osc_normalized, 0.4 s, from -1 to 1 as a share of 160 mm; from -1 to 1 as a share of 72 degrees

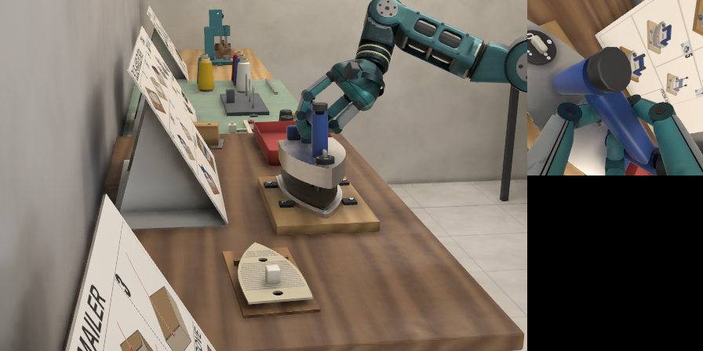R 595 5 140, 73 15 -67, 50 -78 37, 0, tips 0 -6 151, 5 3 149, -5 3 152. Base. Camera 556 1302 452, 8 -95 -29, -100 -9 0

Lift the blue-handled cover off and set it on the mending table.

[-0.102, 0.481, 0.200, -0.001, 0.011, -0.002, 0.36, 0.000, 0.000, 0.000, 0.000, 0.000, 0.000, 0.000, 0.000, 0.000, 0.000, 0.000, 0.000]
